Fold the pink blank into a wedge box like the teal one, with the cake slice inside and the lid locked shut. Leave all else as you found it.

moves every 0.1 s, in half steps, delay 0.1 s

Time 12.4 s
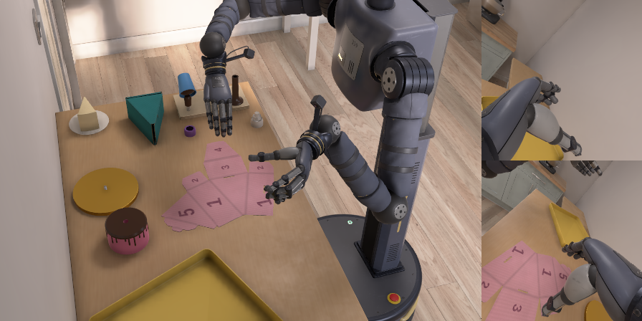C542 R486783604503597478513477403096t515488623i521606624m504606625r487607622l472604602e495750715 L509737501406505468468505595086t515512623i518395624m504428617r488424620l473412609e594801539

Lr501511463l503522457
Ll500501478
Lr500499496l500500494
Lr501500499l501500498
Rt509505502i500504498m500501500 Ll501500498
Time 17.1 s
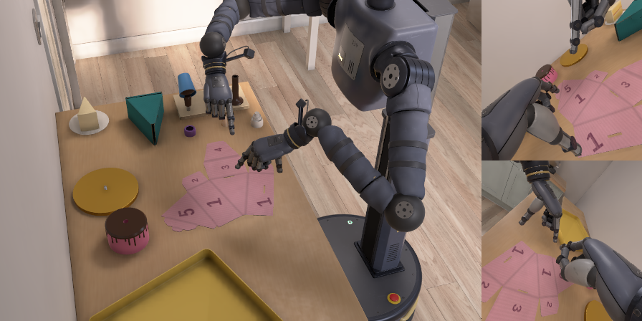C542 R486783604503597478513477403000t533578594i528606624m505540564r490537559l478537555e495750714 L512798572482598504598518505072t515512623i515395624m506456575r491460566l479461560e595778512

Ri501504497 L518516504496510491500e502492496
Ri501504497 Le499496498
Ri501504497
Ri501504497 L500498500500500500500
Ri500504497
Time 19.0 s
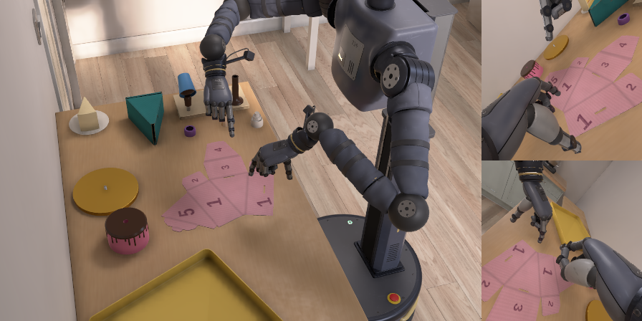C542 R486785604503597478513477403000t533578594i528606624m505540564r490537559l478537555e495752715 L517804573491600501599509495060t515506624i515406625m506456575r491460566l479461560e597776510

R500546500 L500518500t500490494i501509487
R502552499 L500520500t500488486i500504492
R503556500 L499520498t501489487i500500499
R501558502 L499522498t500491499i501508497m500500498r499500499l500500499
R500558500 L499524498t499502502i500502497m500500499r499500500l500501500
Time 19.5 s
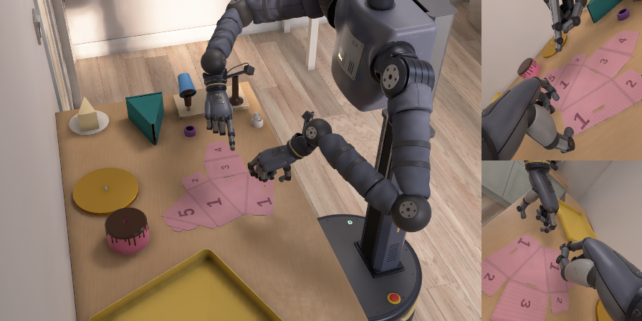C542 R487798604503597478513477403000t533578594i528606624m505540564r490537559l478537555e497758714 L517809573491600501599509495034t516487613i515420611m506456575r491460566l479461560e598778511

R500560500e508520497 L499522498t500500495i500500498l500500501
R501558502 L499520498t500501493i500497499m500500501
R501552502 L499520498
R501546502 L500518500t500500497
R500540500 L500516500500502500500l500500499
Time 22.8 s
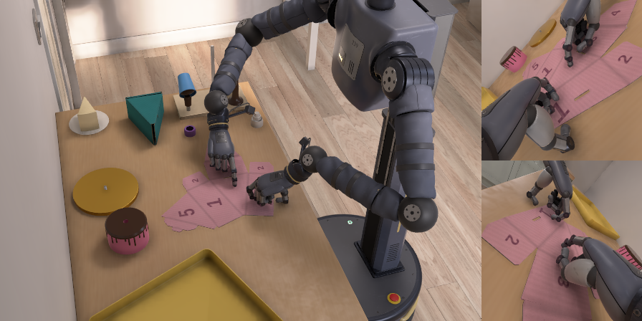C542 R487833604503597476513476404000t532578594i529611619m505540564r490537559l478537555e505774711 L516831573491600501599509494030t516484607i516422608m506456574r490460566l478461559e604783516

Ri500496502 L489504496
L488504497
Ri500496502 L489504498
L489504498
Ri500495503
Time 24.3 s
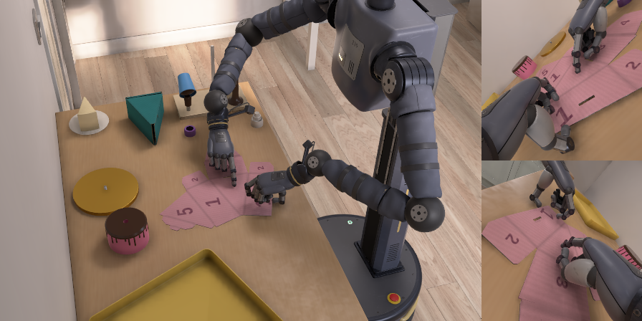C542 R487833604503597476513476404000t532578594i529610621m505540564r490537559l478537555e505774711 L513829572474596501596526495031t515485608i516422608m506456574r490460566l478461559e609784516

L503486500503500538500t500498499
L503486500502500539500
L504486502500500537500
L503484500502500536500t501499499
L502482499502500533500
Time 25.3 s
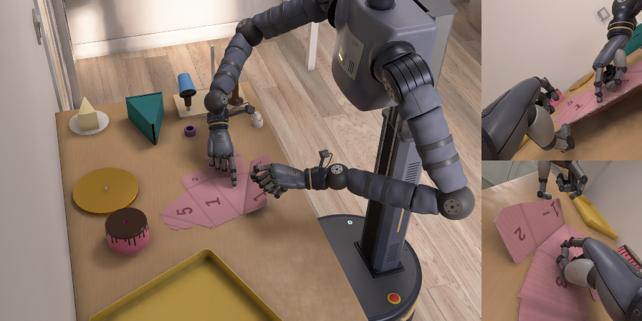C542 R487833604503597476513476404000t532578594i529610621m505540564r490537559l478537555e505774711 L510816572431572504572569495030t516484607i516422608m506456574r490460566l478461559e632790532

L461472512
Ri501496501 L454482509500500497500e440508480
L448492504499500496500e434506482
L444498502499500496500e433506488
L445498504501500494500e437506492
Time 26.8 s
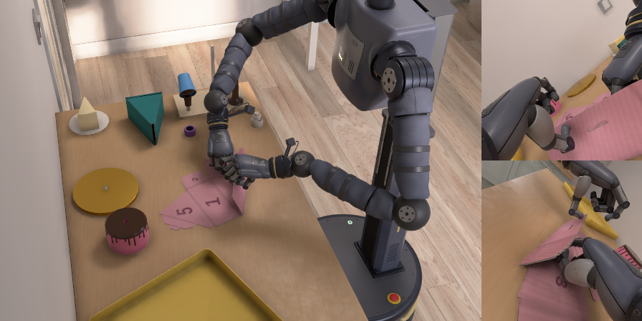C542 R487833604503597476513476404000t532578594i529610621m505540564r490537559l478537555e505774711 L488811575436577504577564495031t516485607i516422608m506456574r490460566l478461559e604792525

L510458483501496492500
L506460475502494483500
L497474470502490476500
L489490468503488470500
R505508504504504499500 L483498468506488468500
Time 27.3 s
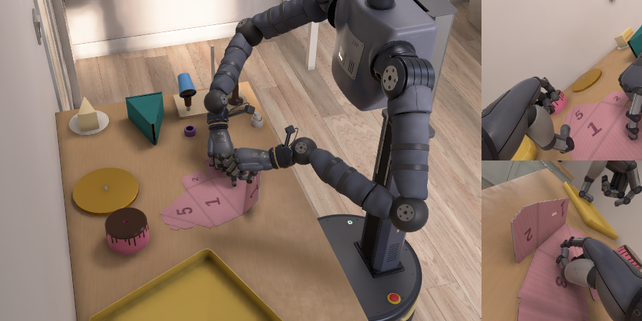C542 R487833604503597476513476404000t532578594i529610621m505540564r490537559l478537555e505774711 L490802569447585501585553501031t515485607i516422608m506456574r490460566l478461559e599785517

R508508504504510499500i500495502 L480502467505488466500t501500500
R510508503504512502500 L480504467503488468500
R511508502504514502500e498492507 L482504469503488468500e447480492
R512510503504514499500i500495502 L480508467503486468500e449482496
R510510503504514499500 L479512466503486468500
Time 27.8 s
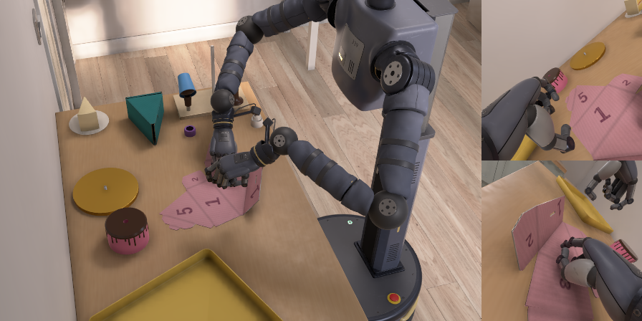C542 R489833605500597476502476403000t532578594i529609622m505540564r490537559l478537555e505773713 L486803560476597500596524513031t516485607i516422608m506456574r490460566l478461559e585779514

R510510503504514499500 L479518466504488469500
R511510502506514501500 L480524463504488469500
R511510502506514501500 L481538464504488472500
R511510502504514499500 L483552468502490476500
R511510502504512499500i501496501 L489564476502496486500
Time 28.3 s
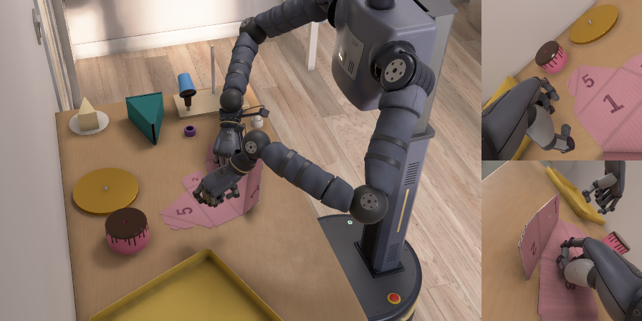C542 R491833605497597476489476404000t532578594i529609622m505540564r490537559l478537555e508775716 L481811551504600502597496525031t516485607i516422608m506456574r490460566l478461559e573777516

R511510502506514501500 L492566483501498494500
R512508503506514501500 L496560488
R512508503504514499500 L497550492
R511508502504514499500 L499538496
R510508503504512499500 L499526498
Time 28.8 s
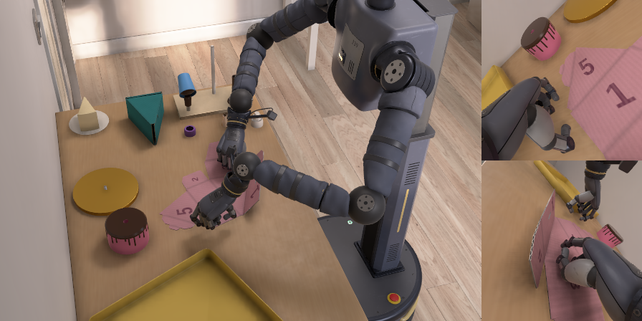C542 R493833605494597477475476406000t532578594i529610621m505540564r490537559l478537555e515783717 L480828547509600502596491526031t516485607i516422608m506456574r490460566l478461559e573781520

R507508502504508499500 L500522500
L501520502
L500512500
hold
Ri500494502 Li500499500
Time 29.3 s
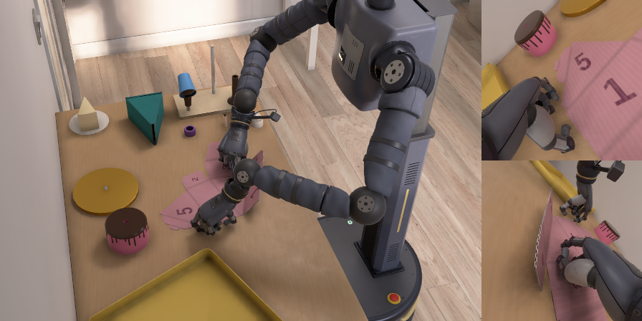C542 R494833605494597477471476407000t532578594i529611621m505540564r490537559l478537555e517784717 L480831547509600502596491526031t516485607i516422607m506456574r490460566l478461559e574782521

hold
L500500500
L504502505
Ri500494502 L504502509
L504502512
Ri501493502 L504502512
L504502512500500500500
L504502512i500501501e499498498
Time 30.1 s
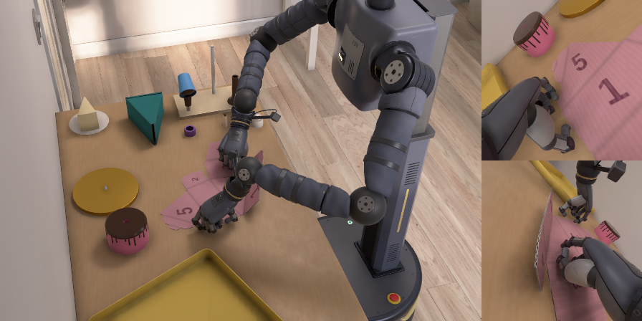C542 R494833605494597477471476407000t532578594i529610621m505540564r490537559l478537555e517784717 L481832549508600502596491526031t516485607i516421607m506456574r490460566l478461559e574783521

Ri500494503
Ri499494503 L502504506
Ri499495502 L500504507i500503500
R500510503 Li500504500
L499502506503502498500
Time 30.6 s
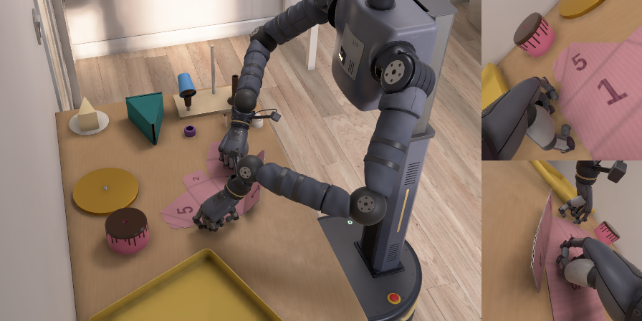C542 R494832605494597476472476407000t532578594i529608622m505540564r490537559l478537555e517784718 L481831550508600502596492527032t516485607i515419608m506456574r490460566l478461559e574782521

Ri500496501 L499498506508502497500i501505499
Ri500497501 L500494503515502494500
Ri499497501 L498492501521502492500i501506499
Ri499498501 L499492498528500491500
L500492497533500490500i501506498
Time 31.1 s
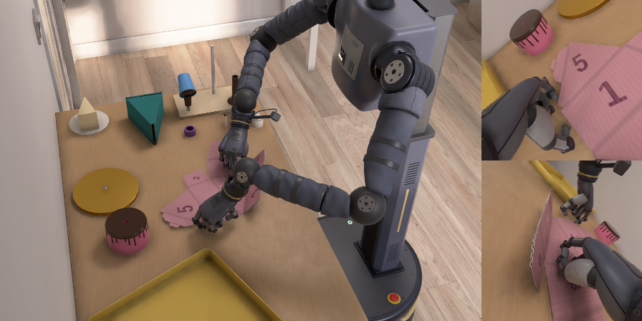C542 R494833605494597476472476407000t532578594i529608622m505540564r490537559l478537555e517784718 L481830550513598514595484525032t516485607i516420608m506456574r490460566l478461559e574781520

Ri499498501 L499492498534502489500
Ri499498501 L499492498534502489500i501506498
Ri499499501 L499490498534502489500
Ri498499501 L500488500534502489500
Ri498499500 L500480503528500491500
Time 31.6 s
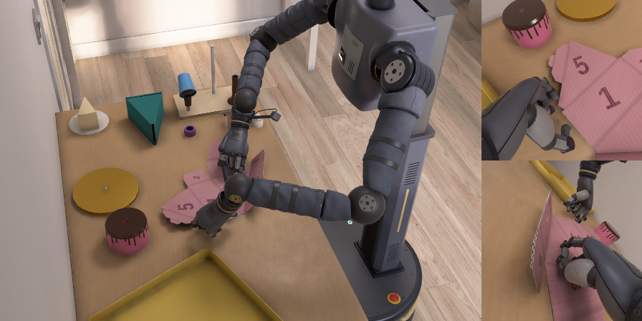C542 R494833605494597476472476407000t532578594i529609622m505540564r490537559l478537555e517784718 L482827550523587544593467517031t516485607i516422607m506456574r490460566l478461559e573780519

Ri498499500 L504472505520500493500
L509464508508502497500i500504500
Ri499499500 L514458512498502501500i500502501
R498508501 L519454516492500503500
L524456519492500503500
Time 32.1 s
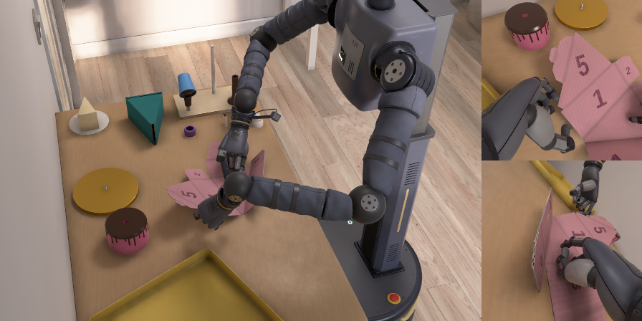C542 R494833605494597477472476407000t532578594i529610621m505540564r490537559l478537555e517784718 L484818551526582551592462514030t516485607i516424607m506456574r490460566l478461559e573778518

Ri498498501 L532460523496502501500i500501500
Ri499499501 L540468527
L543474530497502500500i500500501
Ri498498501 L544480535496500501500i500499501
Ri499499501 L545486536496500501500i500499500
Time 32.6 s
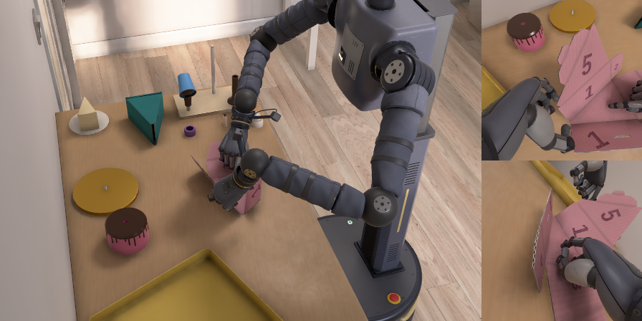C542 R494833605494597477472476407000t532578594i529610621m505540564r490537559l478537555e517784718 L494808558524585547592465516030t516485607i516423608m506456574r490460566l478461559e579775513

L545492536494502502500
L545502536492502503500
L544508535491500502500
L541512532491500502500
L533514528494500502500
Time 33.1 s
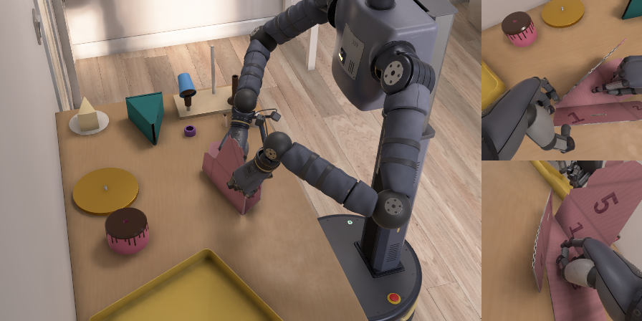C542 R494833605494597477472476407000t532578594i529610621m505540564r490537559l478537555e517784718 L507808568522589541593468518031t516485607i516422608m506456574r490460566l478461559e586776512

L519510516496500501500i500499500
Ri499498501
hold
Li500501500
hold
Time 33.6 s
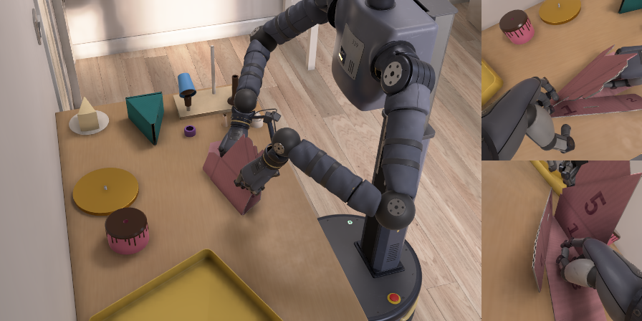C542 R494833605494597477472476407000t532578594i529610622m505540564r490537559l478537555e517784718 L511809570521590538593470519031t516485607i516421607m506456574r490460566l478461559e589777512

Ri499499500
L497502500
L497504500
Ri499498501
L499502498
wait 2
L500488483e505482486
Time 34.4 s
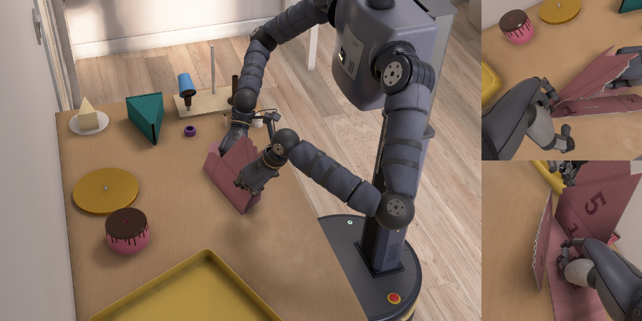C542 R494833605494597477472476407000t532578594i529610621m505540564r490537559l478537555e517784718 L510810570521590538593470519031t516485607i516422607m506456574r490460566l478461559e588777512

L498478467500502500500
L494476465500510503500
L491480472498520507500
Ri499497501 L489488486494528509500
L486496498494532512500
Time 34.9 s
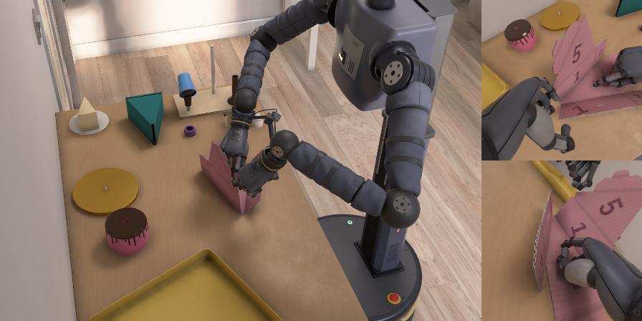C542 R494833605494597477472476407000t532578594i529610621m505540564r490537559l478537555e517784718 L509805563522591534596473510031t516485607i516422607m506456574r490460566l478461559e590772508

L485502506494532512500
R498506501 L485502506496532511500
R498490501 L486502505496534511500
R496472505e485484504 L486502505494534512500
R494454515e483474518 L486502505494534512500
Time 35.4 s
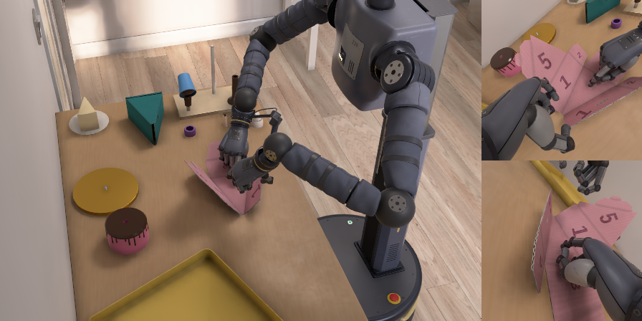C542 R494831606494597478472477407000t532578594i528608622m505540564r490537559l478537555e517784718 L505805564521595523597484480031t516485607i516422607m506456574r490460566l478461559e587771508

R493446528501502502500i501501499e489470528 L488500507494532512500
R502448529498510501500i501502499 L489500508494532512500
R514454522497520502500 L489500508494534512500
R521466512495528504500 L486502505494534512500
R524472502495532504500 L486502505494532512500
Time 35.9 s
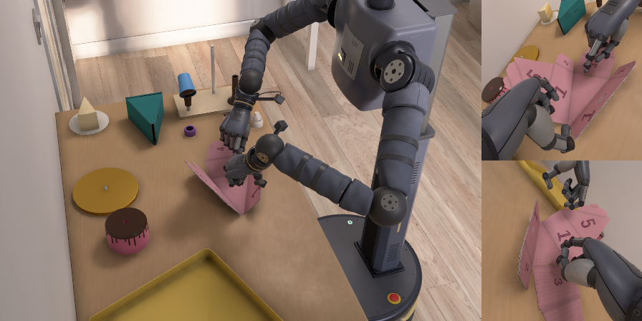C542 R495818612490597477462475411000t532578594i529609621m505540564r490537559l478537555e517780724 L501805566515598511586492450031t516485607i516422607m506456574r490460566l478461559e583771509

R528476497495532504500 L488502507494532512500
R528480497494532505500 L489504508496534511500
R526482495495532506500 L490508510494534509500
R528482494495532506500 L490510513493534510500
R528482494495532504500 L491514514494534512500
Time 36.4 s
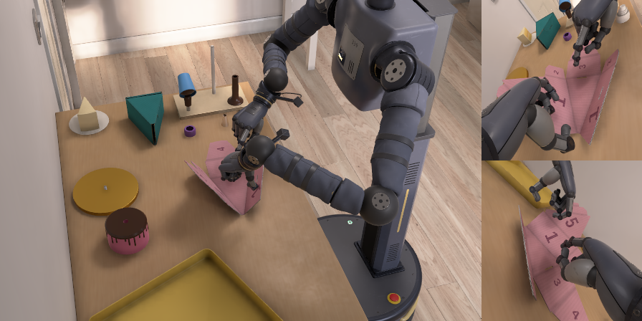C542 R502812611478595477438468428000t532578594i529609621m505540564r490537559l478537555e529792719 L498807568507600502567497426031t516485607i516422607m506456574r490460566l478461559e578772511

R528482494495532504500 L490518517494532512500
R528482494495532506500e543538450 L492522523494532512500
R525482494496530505500e538532451 L493528528494534512500
R515490496497518502500e523518468 L493536530494534512500
L493544530496532511500
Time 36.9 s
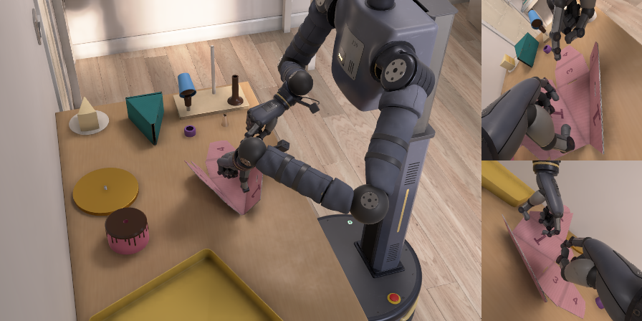C542 R509807609469593480422463450000t532578594i529609621m505540564r490537559l478537555e541803707 L495813574495600497540499408031t516485607i516422607m506456574r490460566l478461559e573774515

L495554524496524508500
L498560517498516507500
L499554508
L501540502
L502530499
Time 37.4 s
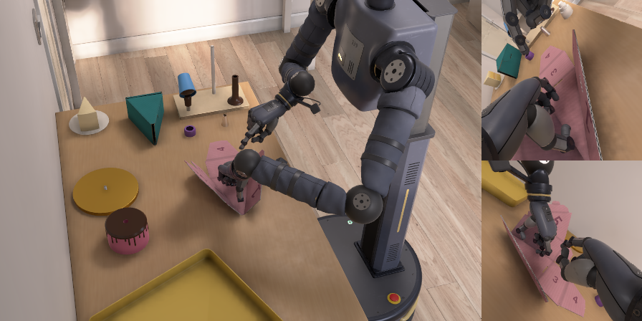C542 R509807609468593480421462451000t532578594i529609621m505540564r490537559l478537555e541804706 L494827578489599496524499403031t516485607i516422607m506456574r490460566l478461559e571780520

L500524500
L500522500
L500520500
L502516499i500499501
hold
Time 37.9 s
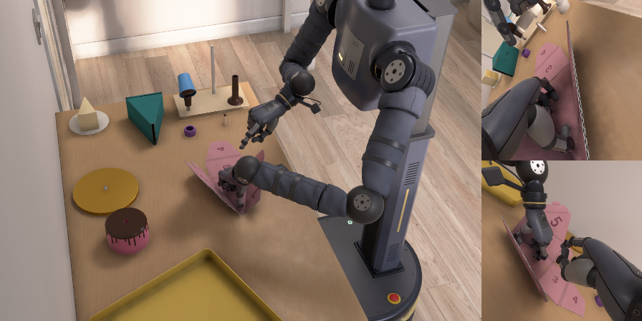C542 R509807609468593480421462451000t532578594i529609621m505540564r490537559l478537555e541804706 L494832578488599496524499403030t516484607i516423606m506456574r490460566l478461559e572782521

Li500498502
R497500500
Lt499500500
Li499498502
hold
R496500498 Li499497503
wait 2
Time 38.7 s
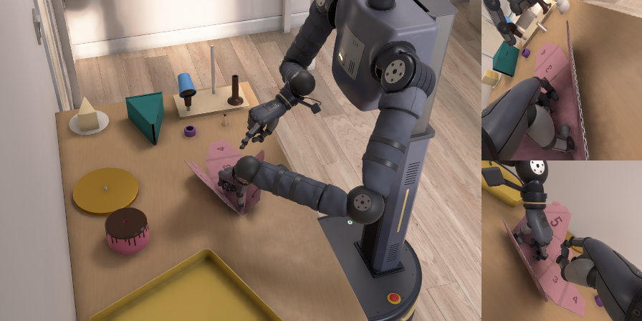C542 R509806609468593480421462451000t532578594i529609621m505540564r490537559l478537555e541804706 L494832578488599496525499403030t516484607i516422606m506456574r490460566l478461559e572782521

hold
Rt500498502i499500500 Lt500501500i499496503
Rt499485515i496500501m500500502
Rt493453531i491498502m501501505r500501501l500501501 Li499496504
Rt488427527i489496502m501502507r500501503l501501501 Li499495504
Rt486433513m501501506r500502506l501501504
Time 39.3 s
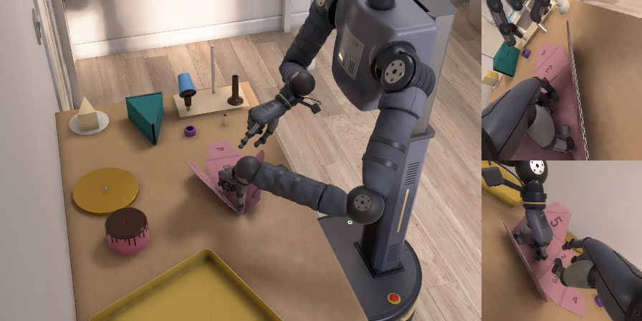C542 R509806609468593480421462451011t529549619i522609623m506541567r490538560l478538555e541804705 L494832579488599496524500403030t516485607i516423607m506456574r490460566l478461559e572782521

Rt488454499i495498501m500502505
Rt493478496m500502504
Rm500502502l500501501 Li499494503
Rr500501501
Li499493504
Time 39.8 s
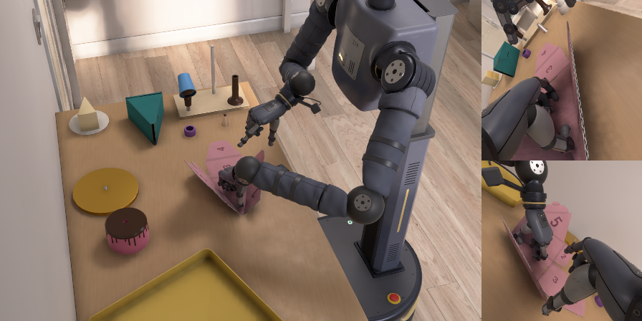C542 R509806609468593480421462451071t515489623i515606624m506544574r490540565l478539559e541804705 L494832579487599497524500403030t516485607i516423607m506456574r490460566l478461559e572782521

Rt500504501i500490502
R500504500t500513501i500483500 Li499492504
R503506498t500515500i500485497
R505508496t500512497i500488489
R505506496500502500500t500510491i501489484
R506508498t501511484i500496493 Li498491504
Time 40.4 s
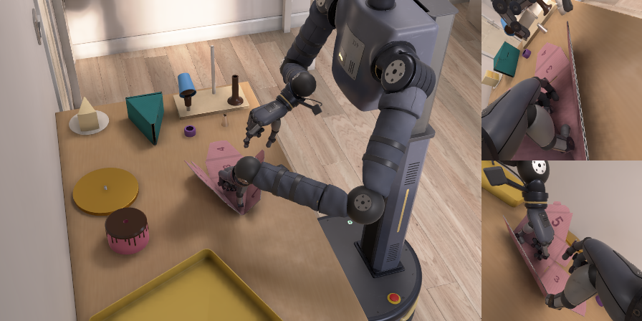C542 R510807609468593480421462451046t515504623i515586620m506544574r490540566l478539559e542804705 L494832579487599497524500403030t516485607i516423607m506456574r490460566l478461559e573782521

R508510497t501508487i500498495
R508510497t500507501i501492496m500500499r500500499l501500499
R509508498t499499501i500498496m499500500r500500501l501500500 Li498491504
R509508498t499503498i500499501m499500500r500500501
R508508497t500499494i500504500m500500501l500500501 Li498490504
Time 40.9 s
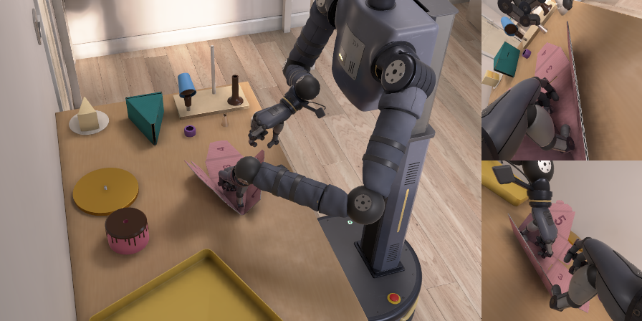C542 R513810608468593480421462451028t516516613i516575608m506544574r490540565l479539559e545805705 L494832578487599497524500403030t516485607i516422607m506456574r490460566l478461559e573782521

R505508496
R505508496
R504508499 Lt500500501
R504506499 Li498490504
hold
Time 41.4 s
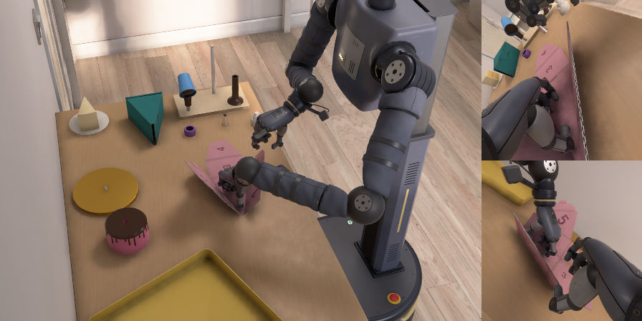C542 R515812608468593480421462452031t516515607i516579608m506544575r490540566l479539560e547806705 L494832578487599497524500403030t516484607i516422607m506456574r490460566l478461559e573782521

R497502500
Li498490504
hold
L501518502496500498500
Lt501501500
R496502501
hold
Li498489504
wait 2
R486518501
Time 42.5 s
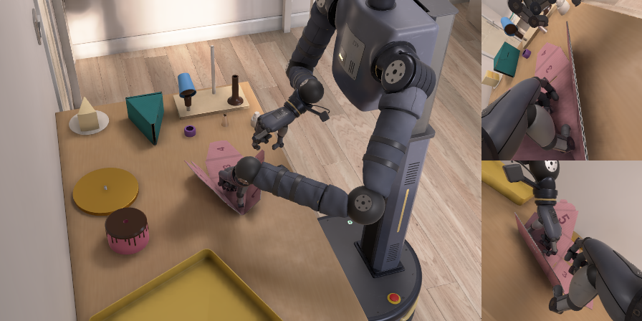C542 R515812607468593480421462452031t516515607i516579608m506544575r490540566l479539560e547806705 L494831578487599497524500403031t516485607i516422607m506456574r490460566l478461559e573782521

R474536502
R467544502
R464540502e485490516
R460520503
R460500503 Lt499500499
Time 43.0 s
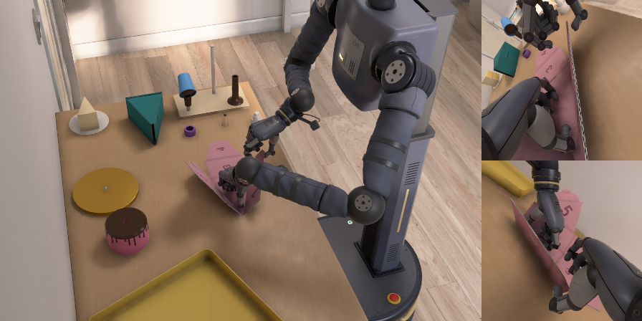C542 R508821608468593480421462451031t516515607i516579608m506544575r490540566l479539560e545804709 L494831578487599497524500403031t516485607i516422607m506456574r490460566l478461559e573782521

R461488504
R461486504
R460490503
R459492498
R460494490 Lt501500500
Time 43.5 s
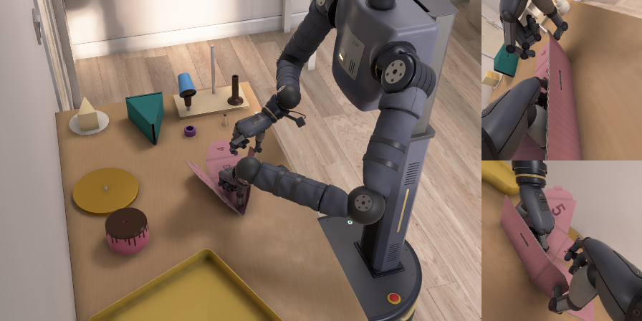C542 R498818609468593480421462451031t516515607i516579608m506544575r490540566l479539560e539802710 L494831578487599497524500403030t515484607i516421607m506456574r490460566l478461559e573782521

R466494481500502500500t499501499e476496478
R480492473500506500500
R495490466500510500500
R508492464500514500500
R516494465500514500500t500501500
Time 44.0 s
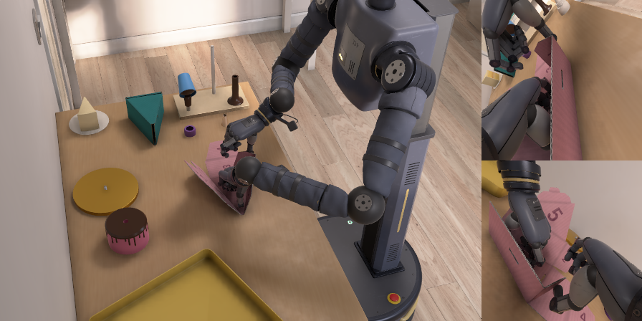C542 R493815602467593482419462456030t515516607i516579608m506544575r490540566l479539560e535802702 L494831578487599497524500403031t516484607i516421607m506456574r490460566l478461559e573782521

R520500467500512500500
R521506472500510500500t501500500
R512506483
hold
hold
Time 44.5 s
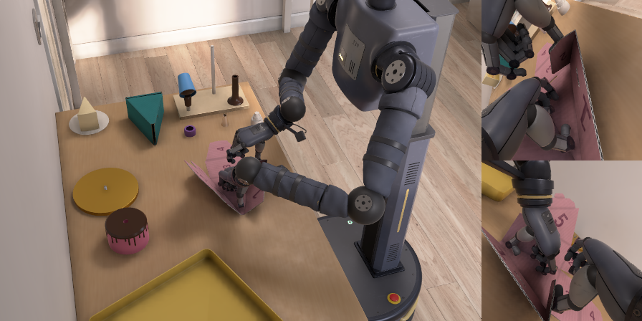C542 R497815596465593485415462463030t515516607i516579608m506544575r490540566l479539560e540806689 L494831578487599497524500403031t516484607i516421607m506456574r490460566l478461559e573782521

Rt501500500
Rt501499500
R497498502
R492486513
R485472526500500497500e480492517
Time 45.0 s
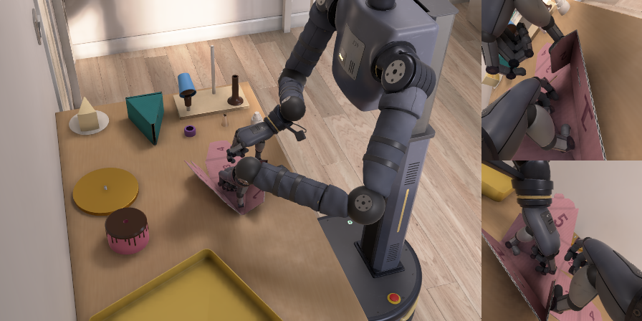C542 R497815596465593485415462463031t516515607i516579608m506544575r490540566l479539560e540806689 L494832578487599497524500403031t516484607i516421607m506456574r490460566l478461559e573782521

R472462536501496494500t501500500
R461462534503492490500t500500499
R448480521506486481500t499500500
R442498506508480474500t499500500
R438506497507478472500
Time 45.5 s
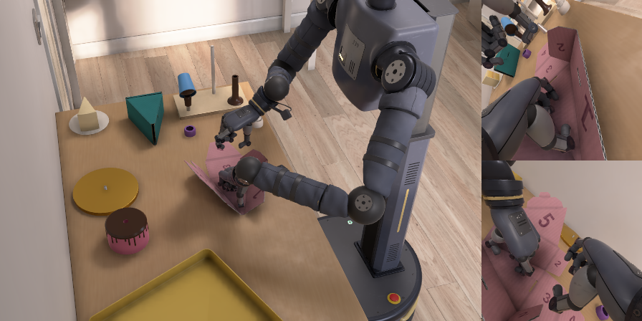C542 R488807603477596485415473455030t516516607i516579608m506544575r490540566l479539560e531802695 L494831578487599497524500403031t516484607i516421607m506456574r490460566l478461559e573782521

R438510494507478472500
R441510494506478471500
R441512494506478471500
R441512494507480472500
R441512492507480472500
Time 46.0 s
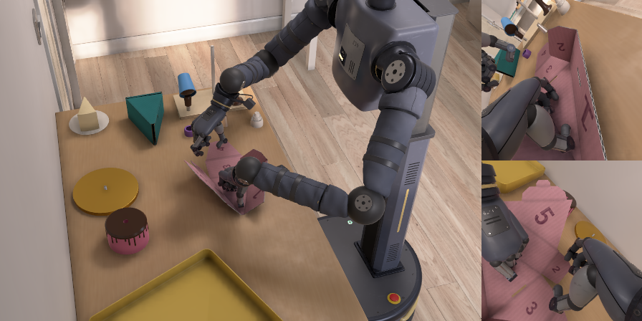C542 R473810602506599490423498437031t516516607i516579608m506544575r490540566l479539560e517793694 L494831578487599497524500403031t516484607i516421607m506456574r490460566l478461559e573782521

R441512492506478471500
R445516494505478474500
R461526502503484478500
R482540509502488483500
R506548515e506506511
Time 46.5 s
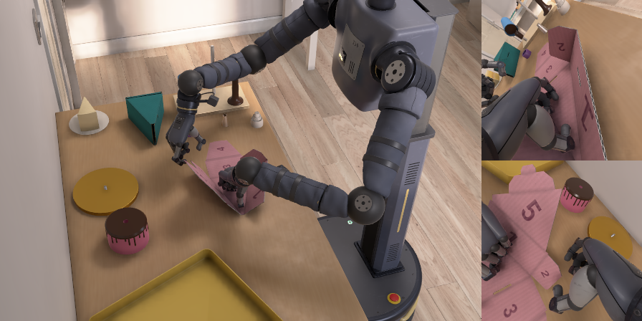C542 R462815602531595498437519424031t516516607i516579608m506544575r490540566l479539560e507783685 L494832578487599497524500403031t516484607i516421607m506456574r490460566l478461559e573782521

R522544519
R528522521
R531500522498504501500
R530488520498506501500
R531490522498508501500
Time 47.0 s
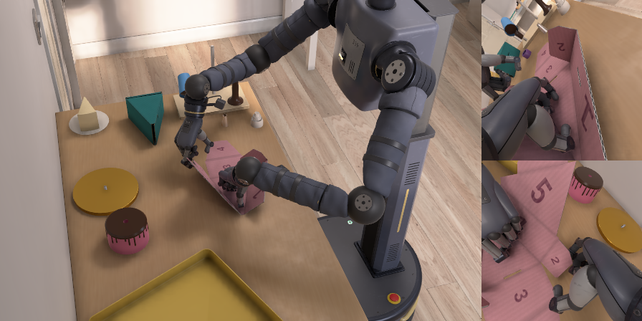C542 R469820607531595497437518424031t516516607i516579608m506544574r490540566l479539560e510786691 L494832578487599497524500403031t516484607i516421607m506456574r490460566l478461559e573782521

R533494518497514502500
R536496511494520505500i499499500 Ll501500500
R537498502493526508500i499498500
R534498495495530506500i500498500
R528498484496532505500
